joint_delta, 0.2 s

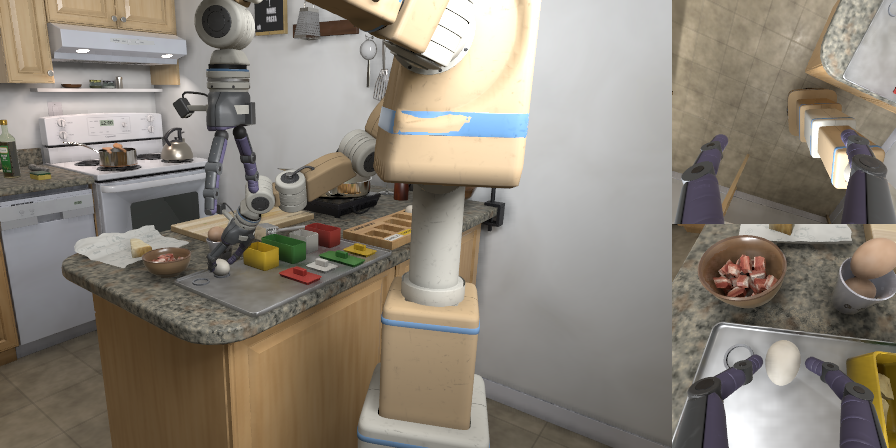R joints 33 -8 -52 47 25 -60 139, 526 -119 947, 54 -20 -82, -34 -94 1, 48, tips 0 -33 146, 0 32 147. L joints 114 48 -101 133 -84 16 -95, 295 287 1221, 0 0 -100, 0 -100 0, 126, tips 0 75 146, 0 -74 147. Torso joints 741. Base. Camera -20 955 1376, 22 -94 -27, -97 -23 1

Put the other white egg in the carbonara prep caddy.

R500502500500493502507501t500500500i500500500 B500500500
